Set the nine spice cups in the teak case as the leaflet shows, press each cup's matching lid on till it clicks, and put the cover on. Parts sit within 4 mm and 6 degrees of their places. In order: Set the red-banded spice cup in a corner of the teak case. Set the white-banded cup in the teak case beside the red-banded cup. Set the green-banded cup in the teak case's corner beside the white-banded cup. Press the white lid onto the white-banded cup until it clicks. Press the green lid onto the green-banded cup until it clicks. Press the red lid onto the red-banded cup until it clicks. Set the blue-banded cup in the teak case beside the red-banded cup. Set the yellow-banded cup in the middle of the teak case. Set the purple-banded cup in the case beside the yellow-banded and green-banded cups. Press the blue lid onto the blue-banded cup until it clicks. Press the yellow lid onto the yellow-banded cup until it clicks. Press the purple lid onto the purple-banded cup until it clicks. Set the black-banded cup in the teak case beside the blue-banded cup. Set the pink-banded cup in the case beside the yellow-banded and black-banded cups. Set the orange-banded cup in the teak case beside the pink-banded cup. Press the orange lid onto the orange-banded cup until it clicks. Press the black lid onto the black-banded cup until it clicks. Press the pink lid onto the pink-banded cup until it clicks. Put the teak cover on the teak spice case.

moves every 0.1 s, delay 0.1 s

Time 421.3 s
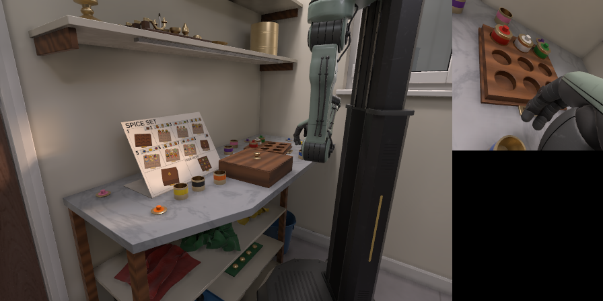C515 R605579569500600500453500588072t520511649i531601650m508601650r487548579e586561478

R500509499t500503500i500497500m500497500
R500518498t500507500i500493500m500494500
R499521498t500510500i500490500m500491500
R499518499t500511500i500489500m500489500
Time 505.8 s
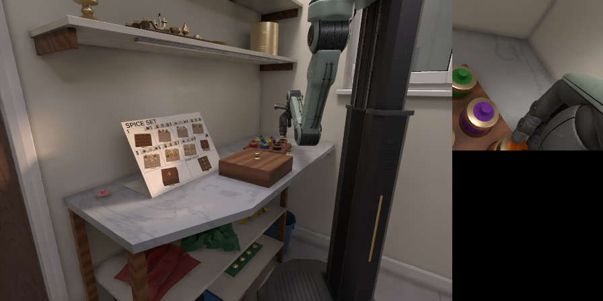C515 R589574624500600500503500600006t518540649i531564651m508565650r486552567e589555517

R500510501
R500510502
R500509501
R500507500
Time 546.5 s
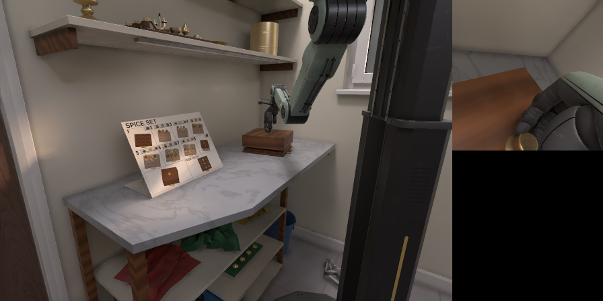C515 R564567616501600499499501600021t519536648i531575649m508576649r486552568e570528502

hold
hold
hold
hold
hold
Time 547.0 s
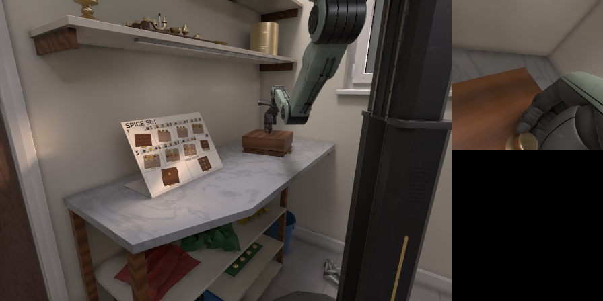C515 R564568615501600499499501600021t519536648i531575649m508576649r486552568e570528501

hold
R501497500
hold
hold
hold
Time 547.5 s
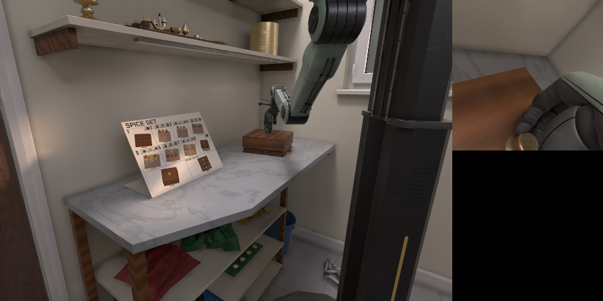C515 R565568616501600499499501600021t519536648i531575649m508576649r486552568e570528501

R500500499
R500501499500500501500
R500503499
R500504500
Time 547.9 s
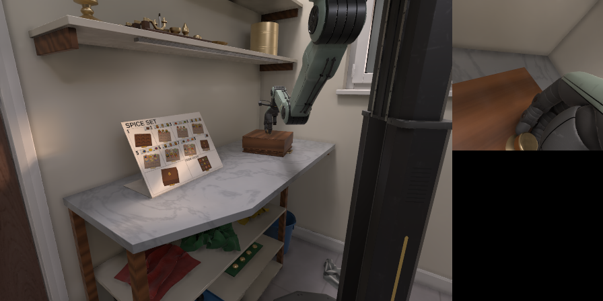C515 R565569615500600499499501600021t519536648i531575649m508576649r486552568e570528501

R500506499
R500506499
R500506499
R500505500
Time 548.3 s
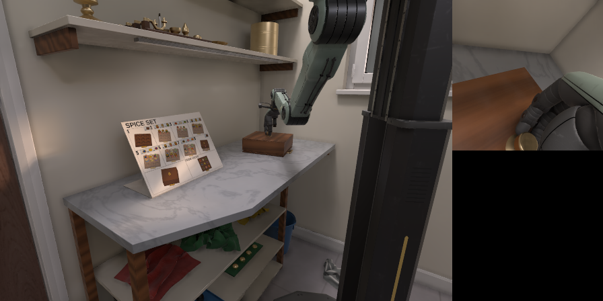C515 R565572615500600499499501600021t519536648i531575649m508576649r486552568e570529501

R500505500
R500503499
R500502499
hold
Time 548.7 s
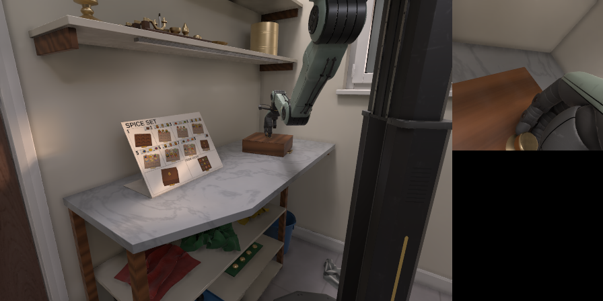C515 R565574616500600499499501600020t519536648i531575649m508576649r486552568e570529501

hold
Rt502513497i499494499m500494498
R500502499501500500500t500499500i500499500m500499500
R500501499i500501500m500501500
R499500499
R499499499t500500499i500501500m500501500
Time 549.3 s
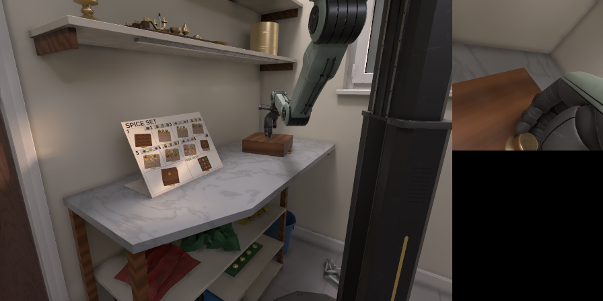C515 R565574616500600500499500600024t519534648i531576650m508577650r486552568e570529500

R499496499t500499500i500501500m500501500
R500487499t500495500i500505500m500505500r500500501
R500478500t500491500i499510499m500509499r500498505
R500472499t500489500i499513500m500513499r500499506
